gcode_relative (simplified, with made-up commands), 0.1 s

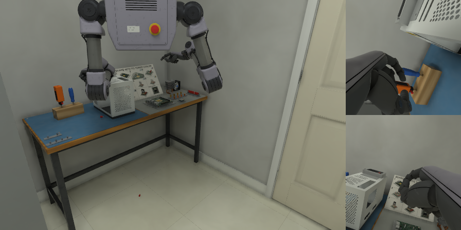R 418 -141 1110, 13 60 -79, 75 46 47, 0, tips 33 78 95, 26 110 121, 5 40 64, -11 38 58, -27 36 55. L 367 402 991, -7 51 -86, -90 -40 -16, 8, tips 16 -30 109, 22 -63 110, 5 -43 74, -11 -40 66, -27 -38 59. Base. Camera -1043 -34 1353, 92 -9 -38, -10 -100 1

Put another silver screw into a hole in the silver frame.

T2 G91 G1 X-19.5 Y10.8 Z-9.5 A-0.3 B-0.1 C6.6 S8.2
